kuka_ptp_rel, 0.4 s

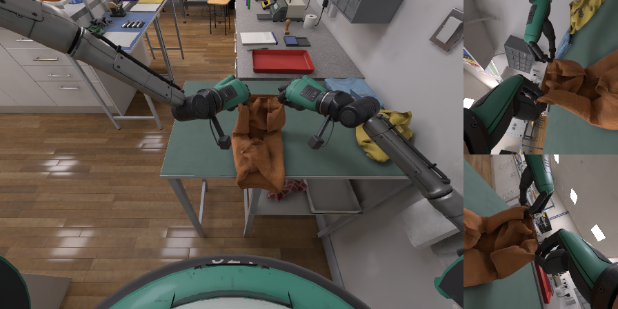R joints 19 45 -24 110 51 -32 -33, 562 -170 1047, 67 5 -74, 44 77 46, 0, tips 16 44 122, 22 58 125, 4 60 125, -12 53 122, -28 55 109. L joints 119 14 -147 105 163 38 -64, 558 -19 1047, 66 -6 -75, -38 83 -41, 0, tips 17 -42 122, 22 -59 126, 4 -56 124, -12 -51 122, -28 -53 109. Torso joints 367. Base. Head 0 52. Camera 85 0 1416, 60 0 -80, 0 -100 0

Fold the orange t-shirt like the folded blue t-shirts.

R: PTP_REL {A1 -3.47, A2 0.68, A3 1.84, A4 2.96, A5 -2.29, A6 1.82, A7 1.39}
L: PTP_REL {A1 0.03, A2 1.23, A3 0.70, A4 3.03, A5 0.53, A6 3.57, A7 -2.82}
L: GRIP(0.2)
SET_torso({t1 -1.8})
